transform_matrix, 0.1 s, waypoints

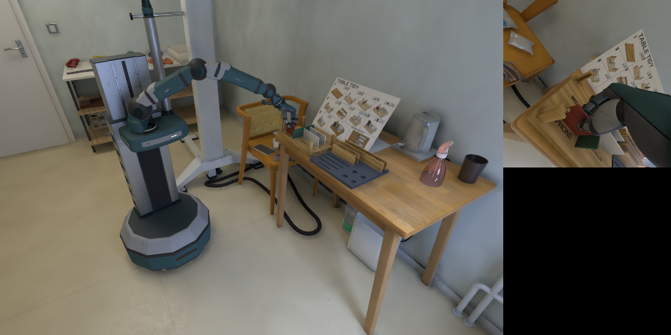R 427 663 822, 27 -3 -96, 16 99 2, 1, tips 15 40 125, 24 56 125, 7 56 125. Base. Camera 1394 -344 1475, -66 50 -56, 61 79 -2
matrix: -0.948 0.162 0.274 0.427 0.162 0.987 -0.026 0.663 -0.275 0.020 -0.961 0.822; gripper: 0.001; thumb: 0.015 0.040 0.125; index: 0.024 0.056 0.125; middle: 0.007 0.056 0.125
base: 0.000 0.000 0.000

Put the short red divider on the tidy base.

matrix: -0.949 0.163 0.270 0.427 0.160 0.987 -0.034 0.662 -0.272 0.011 -0.962 0.815; gripper: 0.000; thumb: 0.016 0.050 0.121; index: 0.023 0.051 0.123; middle: 0.006 0.050 0.123
base: 0.000 0.000 -0.001
